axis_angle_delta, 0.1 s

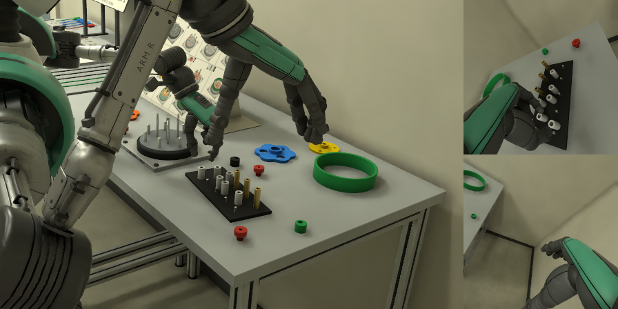R 343 -415 1213, 0 0 -100, 100 0 0, 96, tips 15 -12 123, 21 106 124, 4 106 125, -13 107 122, -28 104 102. L 451 146 921, 0 0 -100, -71 71 0, 15, tips 15 -26 124, 15 -68 125, 6 -43 74, -10 -40 66, -21 -39 59. Base. Camera 88 -1000 1469, 32 85 -41, 94 -32 7

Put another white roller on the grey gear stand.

right position: -0.1 0.0 0.0
left position: -0.1 0.1 0.0; gripper: 1.5; thumb: 0.0 0.0 0.0; index: -0.1 0.0 0.0; middle: 0.0 0.0 0.0; ring: 0.0 0.0 0.0; little: 0.0 0.0 0.0
base: 0.0 0.0 0.0
